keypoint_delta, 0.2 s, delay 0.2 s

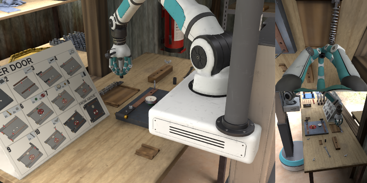R -99 603 1442, 0 100 1, -7 -1 100, 15, tips 0 -8 146, 14 -4 144, 11 15 146, -12 16 146, -13 -4 144. Base. Camera 704, -1 44 90, 100 3 0

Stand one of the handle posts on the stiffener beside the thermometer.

R593488469486500517514501482t501506497i496501498m495494496r504495497l504501498 B500500500
